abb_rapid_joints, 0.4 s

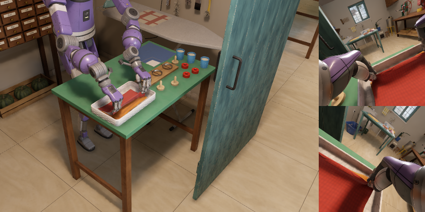R joints 55 21 -10 50 28 -54 -9, 631 -325 861, 0 0 -100, 100 2 0, 0, tips 15 39 123, 22 47 125, 4 46 125, -13 47 122. L joints 73 -5 -88 43 14 -39 88, 622 -116 861, 21 -23 -95, -98 -2 -22, 0, tips 15 -41 126, 22 -53 126, 8 -51 126, -13 -47 122. Torso joints 511. Base. Camera 1549 -1184 1853, -47 63 -61, 77 63 5
T_ROB_R: MoveAbsJ [55.0,21.3,-10.5,49.9,28.2,-53.6,-8.7], vmax, fine, tool0;
T_ROB_R: g_MoveTo 0.0;
T_ROB_R: Set_thumb [14.7,38.9,122.9];
T_ROB_R: Set_index [21.6,47.2,124.7];
T_ROB_R: Set_middle [4.2,46.2,124.9];
T_ROB_R: Set_ring [-12.8,47.4,121.7];
T_ROB_L: MoveAbsJ [72.9,-4.9,-88.2,43.1,13.7,-38.9,88.0], vmax, fine, tool0;
T_ROB_L: g_MoveTo 0.0;
T_ROB_L: Set_thumb [15.0,-41.2,125.6];
T_ROB_L: Set_index [22.0,-53.2,126.5];
T_ROB_L: Set_middle [7.7,-50.9,126.0];
T_ROB_L: Set_ring [-12.6,-47.2,121.8];
Set_torso [511.2];
Set_base [0.0,0.0,0.0];

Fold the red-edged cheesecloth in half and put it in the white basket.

T_ROB_R: MoveAbsJ [61.2,19.0,-11.1,37.5,28.8,-47.9,-12.7], vmax, fine, tool0;
T_ROB_R: Set_thumb [20.6,75.0,102.7];
T_ROB_R: Set_index [17.3,24.1,111.4];
T_ROB_R: Set_middle [5.3,34.4,117.6];
T_ROB_R: Set_ring [-12.8,47.9,121.6];
T_ROB_L: MoveAbsJ [72.6,-10.0,-87.5,30.0,13.7,-30.2,86.8], vmax, fine, tool0;
T_ROB_L: Set_thumb [20.5,-85.8,100.0];
T_ROB_L: Set_index [18.2,-25.7,112.3];
T_ROB_L: Set_middle [4.7,-37.3,118.3];
Set_base [0.2,0.0,0.0];
